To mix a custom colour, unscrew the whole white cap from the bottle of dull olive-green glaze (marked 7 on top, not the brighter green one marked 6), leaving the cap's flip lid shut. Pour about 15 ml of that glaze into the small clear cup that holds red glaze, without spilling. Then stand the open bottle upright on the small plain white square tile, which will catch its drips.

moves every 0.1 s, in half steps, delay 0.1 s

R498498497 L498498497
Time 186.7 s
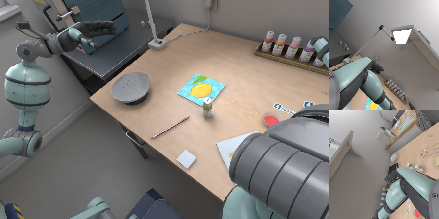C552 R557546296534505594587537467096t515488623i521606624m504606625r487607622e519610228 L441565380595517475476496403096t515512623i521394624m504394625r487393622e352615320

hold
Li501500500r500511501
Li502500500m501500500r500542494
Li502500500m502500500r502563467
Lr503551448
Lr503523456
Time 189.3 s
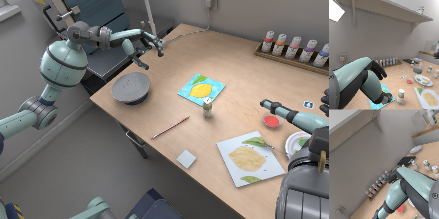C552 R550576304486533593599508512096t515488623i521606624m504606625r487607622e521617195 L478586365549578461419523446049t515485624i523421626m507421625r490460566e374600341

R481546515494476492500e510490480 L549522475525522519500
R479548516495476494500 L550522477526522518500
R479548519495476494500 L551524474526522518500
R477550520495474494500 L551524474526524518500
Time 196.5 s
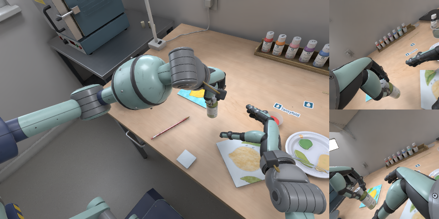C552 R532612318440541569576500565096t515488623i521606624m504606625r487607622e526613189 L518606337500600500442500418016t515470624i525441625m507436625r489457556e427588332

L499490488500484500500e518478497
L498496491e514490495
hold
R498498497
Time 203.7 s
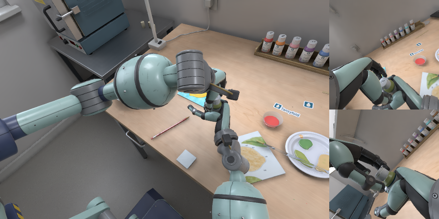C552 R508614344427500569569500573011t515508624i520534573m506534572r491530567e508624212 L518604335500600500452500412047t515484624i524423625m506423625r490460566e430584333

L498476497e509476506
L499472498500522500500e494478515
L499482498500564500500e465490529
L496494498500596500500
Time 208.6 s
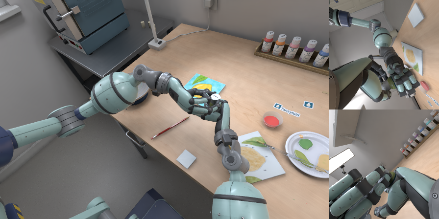C552 R508614344427500569569500573011t515508624i520534573m506534572r491530567e509624212 L518604334596524511489500599024t515475624i524436626m506436625r490460566e393609333

Lt500501500i500500499m500505500
Lt501487497i499507498m500505498r500500499
Lt504463485i497518493m499515492r500500497
Lt508446467i495529487m498525484
Lt509444461i495531484m498528482r500500497
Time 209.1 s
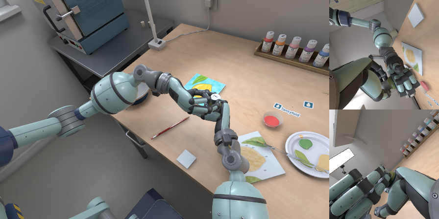C552 R508614344427500568568500573011t515508624i520534573m506534572r491531567e509624213 L518604334596524511488500599019t516472624i524437625m506438625r490460564e393609332

Lt508444461i494533484m498529482r500500497
Li494533483
R498496497 Lr500500497
hold
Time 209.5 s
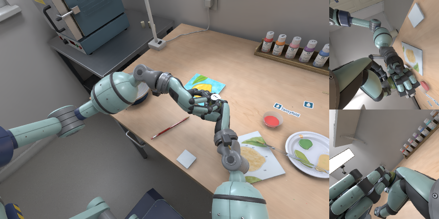C552 R508614344427500569569500573011t515508624i520534573m506534572r491531567e508624212 L518604334596524511488500599018t517471624i523437625m506438625r490460560e394609333

Li495533483r500499497
L498496497500498500500
L498496497500490500500
L498498494502480499500r500499498
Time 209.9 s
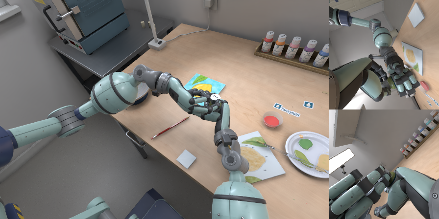C552 R508614344427500569569500573011t515508624i520534573m506534572r491531567e508624212 L518604334596525514486500599018t517471624i524437625m506438625r490459558e393609332

L498498494502474499500
L500498493500472500500
L500498493500472500500
L500498493502472499500
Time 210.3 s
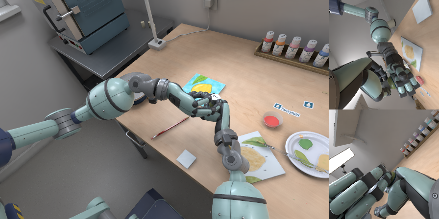C552 R508614344426500568568500574011t515508624i520534572m506533571r491530567e508624213 L518604334592525531468500595018t516472624i524438625m506439624r490458556e389611331

L500498493502472499500
L500496493502472499500t508442459i495530485m498527484r500499500
L499496496502470499500
L499496496500472500500
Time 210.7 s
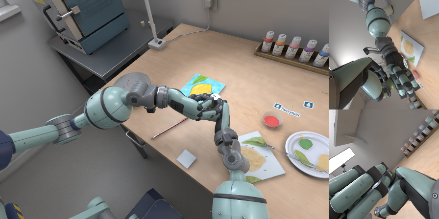C552 R508614344426500567567500574010t515508624i520533572m506533571r491530566e508624213 L519604334584524548451500587019t514474624i523440624m506441623r490457556e389616326

L498496497500480500500t510441459i496528486m498525486
L497496500
hold
hold
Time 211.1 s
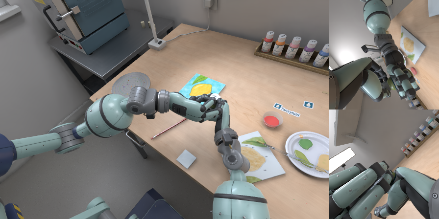C552 R508614344426500567567500574010t515508624i520533572m506533571r491530566e509623213 L519604333581525553445501583019t514474624i523440624m507441623r490457556e391619322

L499496498503486500500
L499496496503476500500
L501498494503470500500t511440458m498525487
L502498496503470500500e536524448
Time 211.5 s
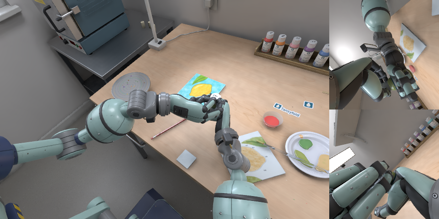C552 R508614344426500567567500574011t515508624i520534572m506533571r491530566e509623213 L519604333574525562436500577018t515474624i523441624m506440623r490457556e394623314

L502498499502470499500e534516459
L502498499502472499500e531510469
L503498500503472500500t508445461m498529481e534506472
L504496499503472500500e535502473
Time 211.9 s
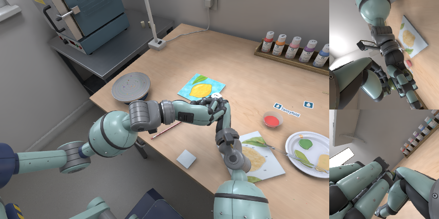C552 R509614344426500568568501574012t515508624i520535573m506534572r491530567e509623213 L518604333563525574424501565011t517466622i522441624m506438626r490457556e397626308

L506498501503472500500t505453467i496529485m498533477e536500478
L506498501502476499500t506456470i497527486m498528482e534498485
L504498505502484499500t505460474i497524488m498525484
Lt505463478i498521490m498522486
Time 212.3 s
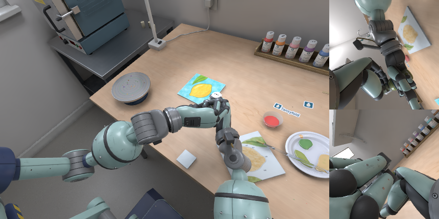C552 R509614345426500567567501574012t515508624i520535573m506534572r491530567e509623213 L518604332548525584413501550007t517463621i522442624m506440626r490457556e403628300

Lt504467482i498518492m498520488r500501501
Lt503471485i499515493m498517490r500501502
Lt501473488i501513494m497515492
Lt499483493i501505497m497508495r500501503
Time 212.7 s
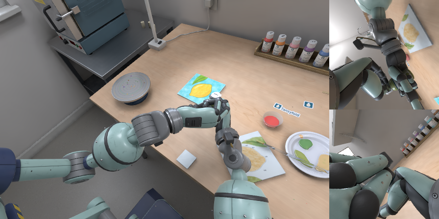C552 R509614345426500567567501574012t515508624i520535574m506534572r491530567e509623213 L518604332548525584413501549007t519464622i521443624m507441624r490458557e403628299

Lt497504500i502489501m501491500r500501505
Lt496520502i502479502m500481501r500502507
Lt495524503i502478502m500480502r500501506
Lt497523502m499480503
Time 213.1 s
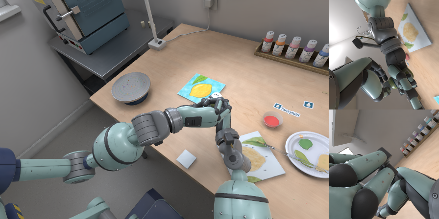C552 R508615344426500568568501574012t515508624i520535573m506534572r491531567e509623213 L518604333547524585413501549039t516479624i523425626m506425625r490460565e403628300

Lt499508501i500495500m500493501
L499500496t500501500m500501500
Lt501497500i500501500
hold
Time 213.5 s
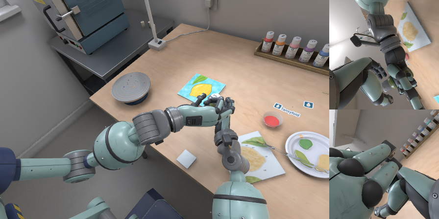C552 R508614344427500569569500573012t515508624i520535573m506534572r491531567e509624212 L519604333548524585413500549051t515486625i524420626m506420625r490460566e403628300

hold
hold
hold
L500500497
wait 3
L496496498502512499500t500497500i500504500m500504500e489480551
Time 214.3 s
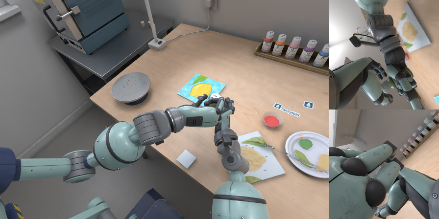C552 R508614344427500569569500573012t515508624i520535573m506534572r491531567e509624212 L519604333548524585413500549050t515486624i524421626m506421625r490460566e403628300

L496498498503522498500t500495500i500505500m500505500e468468587
L494498502504530495500
L494500502504534495500t501484497i499508499m500507498r500500499
L494498502505536494500t499500500i500501500m500501500r500500501
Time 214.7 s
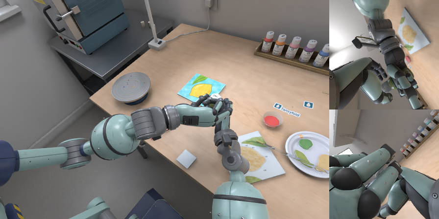C552 R508614344427500569569500573012t515508624i520535573m506534572r491531567e509624212 L519604333561521576422501563041t515481624i524425626m506425625r490460566e394622316

L496498501505536494500t499502500r500500501
L496498501504536495500t499506501
L495500504504536495500t500502500
L497500502504534495500
